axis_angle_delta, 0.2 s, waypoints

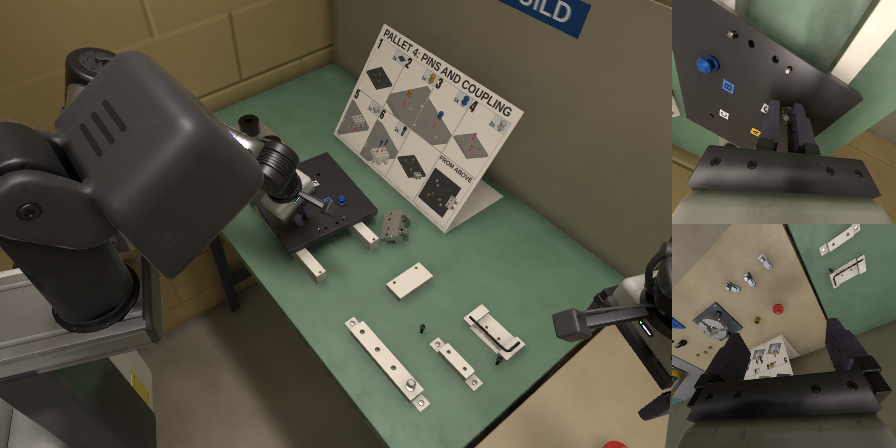R 624 -55 345, 0 0 -100, 0 100 0, 94. L 362 483 75, 24 15 -96, -82 -50 -28, 14. Base. Camera 258 -191 847, 17 62 -77, 96 -27 0

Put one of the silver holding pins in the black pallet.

right position: 0.0 0.0 0.0
left position: 0.1 0.0 -0.4; rotation: -0.89 -0.45 -0.02 0.1; gripper: 0.0
base: 0.0 0.0 0.0
